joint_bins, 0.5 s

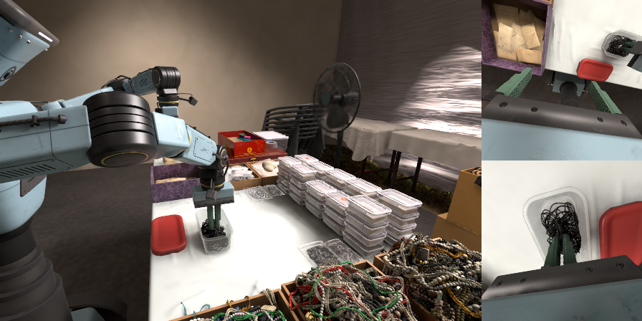R joints 102 10 -123 73 112 -65 146, 517 -60 52, 0 0 -100, -100 2 0, 7. L joints 109 40 -91 102 107 -98 63, 429 175 257, 0 0 -100, 0 -100 0, 110. Torso joints 152. Camera 396 -669 449, 30 90 -31, 95 -32 -1

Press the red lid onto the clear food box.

128 128 128 128 128 128 128 81 128 128 128 128 128 128 128 255 128
